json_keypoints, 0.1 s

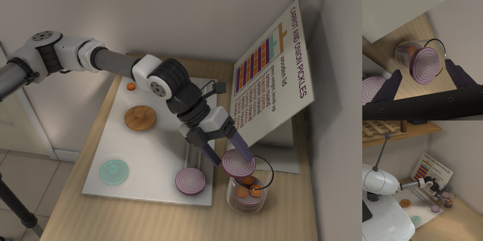R 807 158 134, 65 -26 -72, 66 -28 70, 86. Base. Camera 765 -260 717, -11 66 -75, 99 15 -1
{"arm": {"points": [729.8, 190.0, 220.4, 772.2, 173.2, 97.4, 842.4, 143.7, 171.4]}, "base": [0.0, 0.0, 0.000]}

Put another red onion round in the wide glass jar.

{"arm": {"points": [705.1, 201.5, 191.8, 778.9, 170.9, 87.7, 825.7, 151.1, 180.9]}}
